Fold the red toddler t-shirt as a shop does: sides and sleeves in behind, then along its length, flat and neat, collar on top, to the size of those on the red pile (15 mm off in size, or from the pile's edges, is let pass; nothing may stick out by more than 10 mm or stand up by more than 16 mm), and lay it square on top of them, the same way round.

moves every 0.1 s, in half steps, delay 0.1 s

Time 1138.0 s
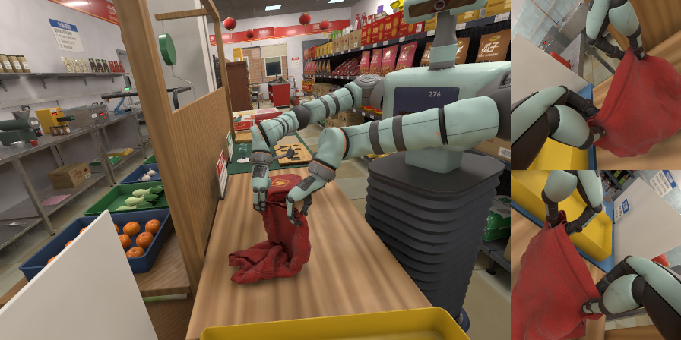C521 R497582393498600498467498405000t509530606i514543605m503543607e536540483 L519582374498600498593503536000t511462602i520454605m503452605e603520344

R540504522496518501500t505528489i502483492m501489494 L527504508498520502500
R535500516498516502500t506531488i501482492m502489494e495498530 L523500505498516502500
R528498513498512502500t506533485i498481490m503488493 L518498504500512502500
Rt506535484i497479489 L512498503
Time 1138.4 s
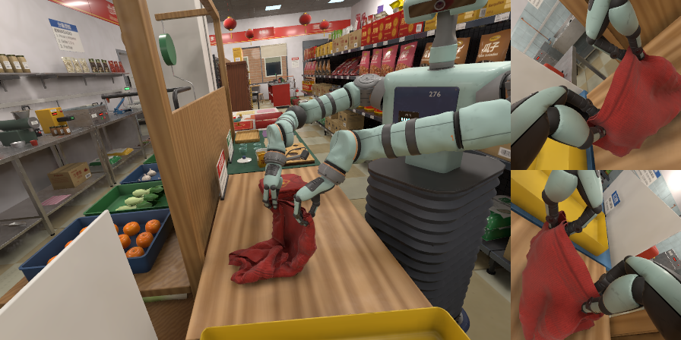C521 R504583397496600496456495410000t511530606i518542606m501542607e535541491 L523583375496600497597505524000t511462602i520454605m503452605e607521340

R505496503m503487493
Rt505532486i497481490m503488493
Rt504524491i498486494m502491495
Rt503521493i498489495
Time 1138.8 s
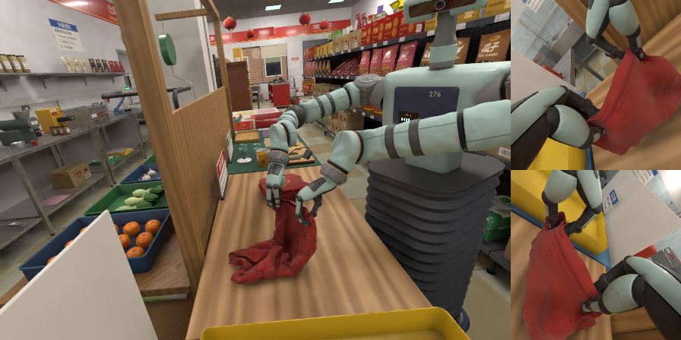C521 R505583397496600496456495410000t511530606i518542606m503543607e535541492 L523584376496600497597504524000t511462602i520454605m503452605e607521340

hold
hold
R502498502
L502496502
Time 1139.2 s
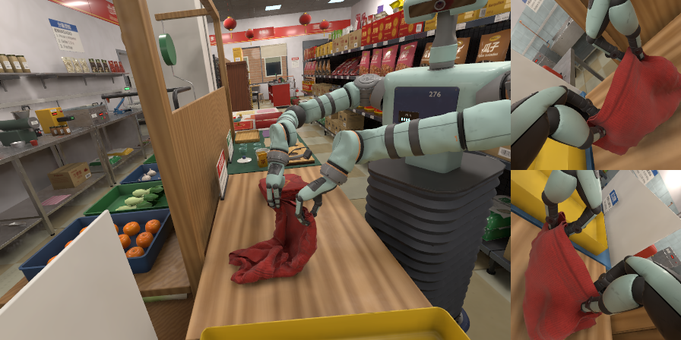C521 R505584397496600496456495410000t512530606i519542606m505543607e535541492 L523584376496600497597504524000t511462602i520454605m503452605e607521340

hold
R502496502502500500500
hold
B496498500
B485494500
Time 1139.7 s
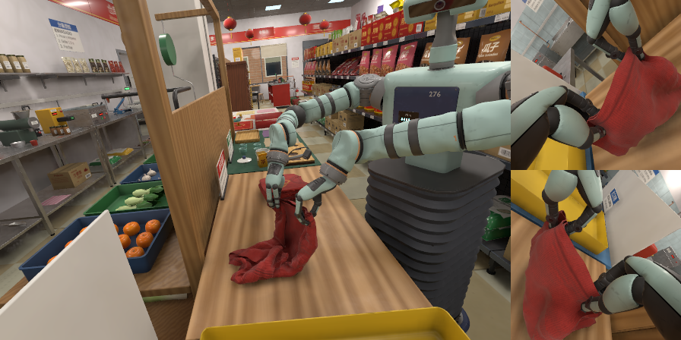C521 R505584398496600497456495410000t512530606i519542606m505543607e535540492 L523584376496600497597504524000t511462602i520454605m503452605e607521341

B470490500
L510490510498500502500 B459486500
B454483500
L508492508 B456484500
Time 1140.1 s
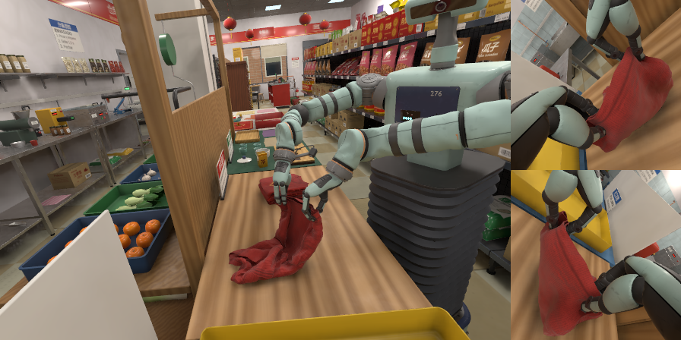C521 R515583408496600497456496410000t512530606i519542606m505543607e547540505 L533584386496600497597505524000t511462602i520454605m503452605e619521353

L498500500e497498503 B464488500
B479493500
hold
R491506486
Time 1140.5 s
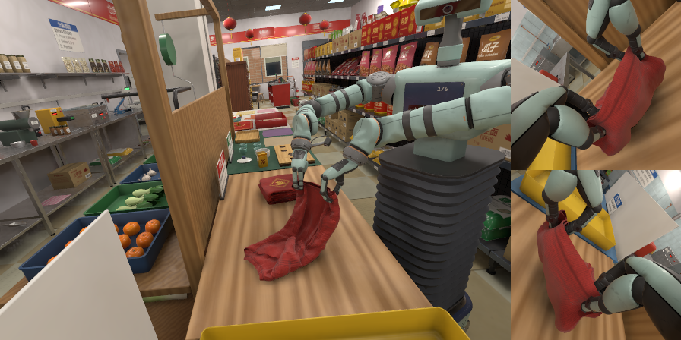C521 R526582420495600496456495410000t512530606i519542606m505543607e554541512 L544582398495600496597505524000t511462602i520454605m503452605e626520361

hold
hold
hold
hold
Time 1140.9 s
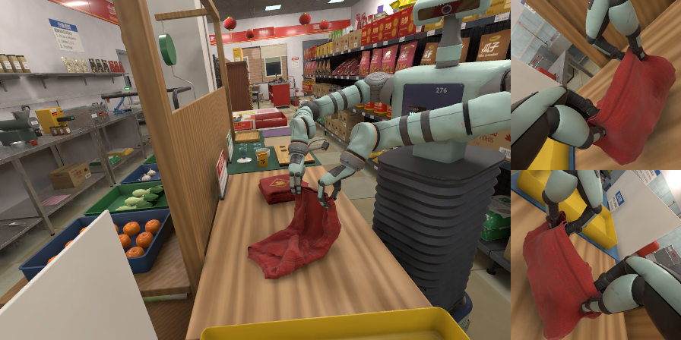C521 R523584417496600497456496410000t512530606i519542606m505543607e554540512 L542584395496600497597504524000t511462602i520454605m503452605e626520361

hold
hold
hold
hold
